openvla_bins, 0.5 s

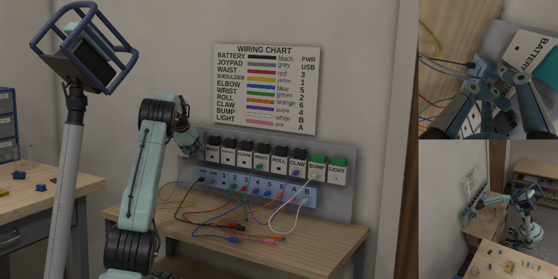R -63 60 1943, 23 70 68, 51 -68 53, 20, tips 0 28 101, 14 2 143, -12 2 142. Base. Camera 652, 1 -98 -22

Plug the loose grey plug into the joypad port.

129 127 129 108 124 110 8 128 128 128 128 128 128 128 128 128 128 128 128
